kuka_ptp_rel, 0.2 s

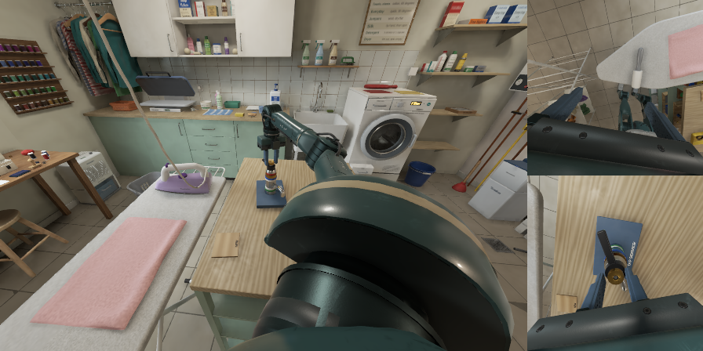R joints 62 71 -41 48 -112 100 6, 408 -676 191, 0 0 -100, -56 -83 0, 35. L joints -24 137 37 89 132 -94 25, 436 322 427, 0 0 -100, 0 -100 0, 110. Torso joints 478. Base. Head -58 33. Camera 76 -76 566, 44 -71 -55, -85 -53 0

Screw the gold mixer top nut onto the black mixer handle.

R: PTP_REL {A1 0.76, A2 0.21, A3 -1.47, A4 -0.10, A5 0.67, A6 -0.38, A7 -22.49}
